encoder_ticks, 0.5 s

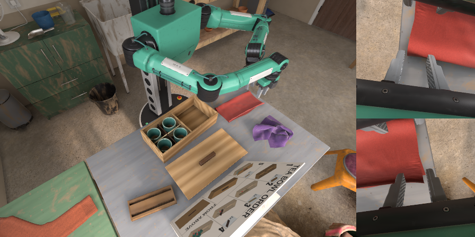R joints 84 -8 -86 63 -98 94 87, 601 164 59, -1 -4 -100, 28 96 -4, 34. L joints 73 50 -77 123 70 -87 59, 519 182 57, 24 -9 -97, -23 -97 3, 35. Torso joints 499. Base. Camera 773 -667 800, -43 42 -80, 73 69 -3
3004,1956,1074,2769,935,3118,3041,34,2884,2615,1171,3452,2840,1060,2714,35,499,0,0,2048

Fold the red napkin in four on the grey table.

2969,1949,1050,2742,913,3083,3057,34,2848,2609,1137,3431,2779,1098,2739,35,498,0,0,2048
